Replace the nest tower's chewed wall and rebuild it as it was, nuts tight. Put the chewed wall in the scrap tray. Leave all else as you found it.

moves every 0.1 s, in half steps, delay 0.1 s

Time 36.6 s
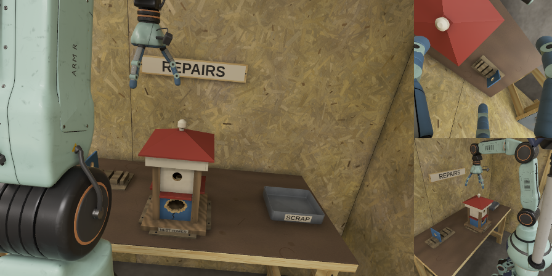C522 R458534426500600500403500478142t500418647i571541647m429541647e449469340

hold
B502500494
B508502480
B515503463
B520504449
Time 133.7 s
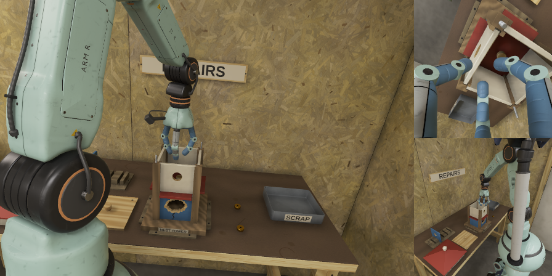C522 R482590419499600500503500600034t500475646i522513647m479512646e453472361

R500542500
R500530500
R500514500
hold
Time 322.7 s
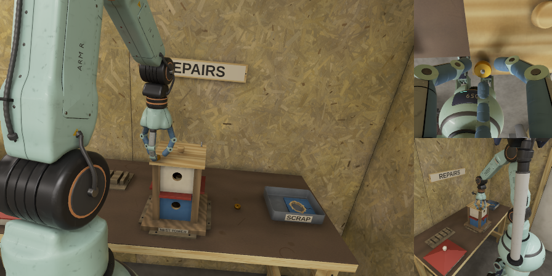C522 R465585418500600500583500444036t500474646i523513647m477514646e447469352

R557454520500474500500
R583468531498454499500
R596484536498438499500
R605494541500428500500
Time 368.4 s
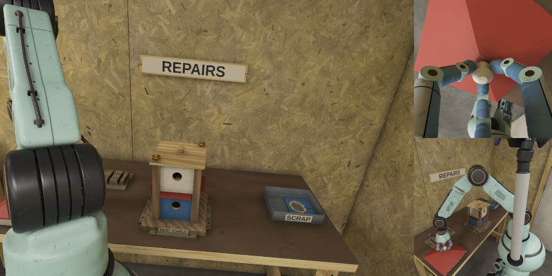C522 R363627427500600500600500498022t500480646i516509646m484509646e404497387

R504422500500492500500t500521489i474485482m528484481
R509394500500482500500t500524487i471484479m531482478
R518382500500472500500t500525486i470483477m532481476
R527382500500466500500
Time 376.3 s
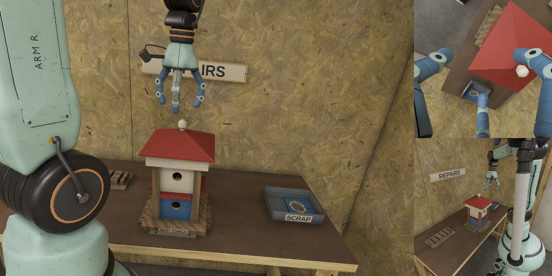C522 R482544405499600500502501600089t500448646i545526647m454526647e438466332

hold
hold
hold
hold
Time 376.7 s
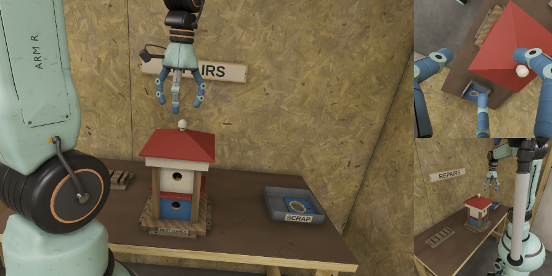C522 R482544405499600499502501600089t500448646i545526647m454526647e438466332

hold
hold
hold
hold
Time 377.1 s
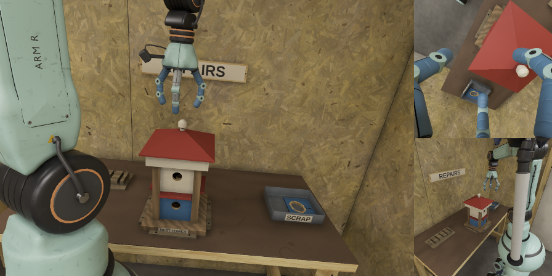C522 R482544405499600499502501600089t500448646i545526647m454526647e438466332

done
